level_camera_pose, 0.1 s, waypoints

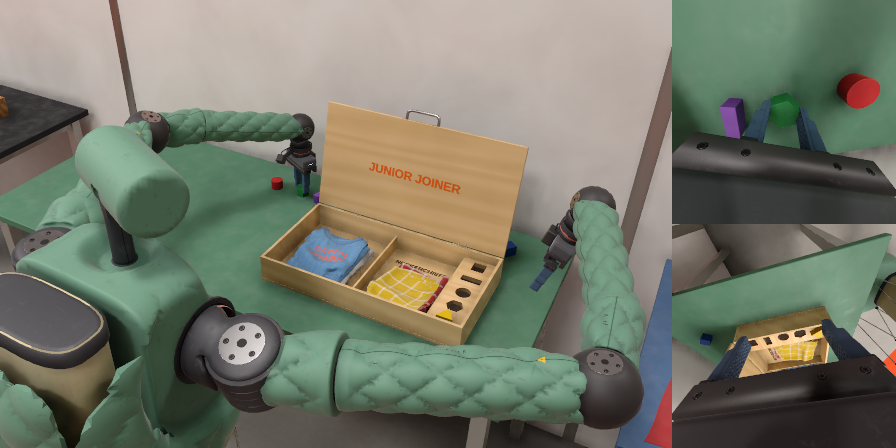R 465 960 1222, -29 94 17, -50 0 -87, 100. L -111 1141 1898, 0 100 0, -55 0 84, 37. Base. Camera 1172, 0 56 83, 100 0 0
R616740555471594517450500413100 L472785725500600500445500584037 B500500500

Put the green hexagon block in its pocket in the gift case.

R616740555471594516450500413100 L472780724500600500445500584034
